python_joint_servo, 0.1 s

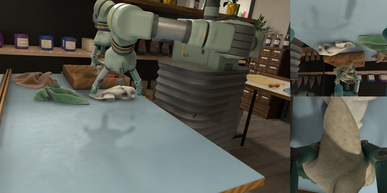R joints 97 43 -84 110 -123 121 140, 460 -202 150, -1 0 -100, 40 92 0, 35, tips 0 -28 147, 22 12 147, -21 12 146. L joints 92 25 -88 63 -84 104 7, 556 66 152, -30 -57 -77, 94 -6 -32, 142, tips 0 82 147, 71 -41 147, -71 -41 147. Torso joints 285. Base. Camera 945 666 320, -62 -73 -28, -77 62 10
right.servo_j([1.685, 0.757, -1.468, 1.927, -2.153, 2.114, 2.444])
right.gripper.move(0.035)
right.move_thumb(0.000, -0.028, 0.147)
right.move_index(0.022, 0.012, 0.147)
right.move_middle(-0.021, 0.012, 0.146)
left.servo_j([1.598, 0.443, -1.529, 1.098, -1.462, 1.819, 0.121])
left.gripper.move(0.142)
left.move_thumb(0.000, 0.082, 0.147)
left.move_index(0.071, -0.041, 0.147)
left.move_middle(-0.071, -0.041, 0.147)
torso.move(0.285)
base.move(0.000, 0.000, 0.000)

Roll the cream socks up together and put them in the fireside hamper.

right.servo_j([1.685, 0.756, -1.468, 1.926, -2.153, 2.115, 2.444])
right.gripper.move(0.033)
right.move_thumb(0.000, -0.027, 0.147)
right.move_index(0.021, 0.012, 0.147)
right.move_middle(-0.019, 0.011, 0.146)
left.servo_j([1.598, 0.443, -1.529, 1.097, -1.462, 1.820, 0.119])
base.move(-0.001, -0.006, -0.009)
